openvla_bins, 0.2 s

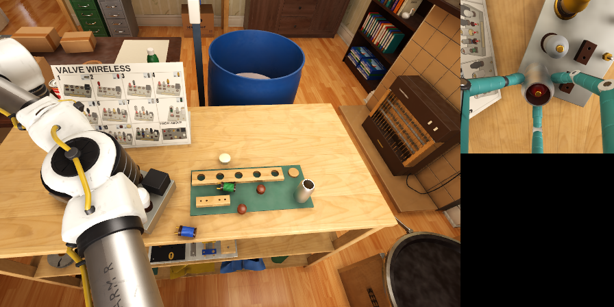R -479 -9 677, -6 63 78, -42 69 -59, 45, tips 0 -28 197, 24 16 199, -27 16 199. Base. Camera 674, 4 -60 -80

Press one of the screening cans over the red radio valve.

129 124 123 128 128 128 75 128 123 128 133 130 128 124 130 128 128 128 128
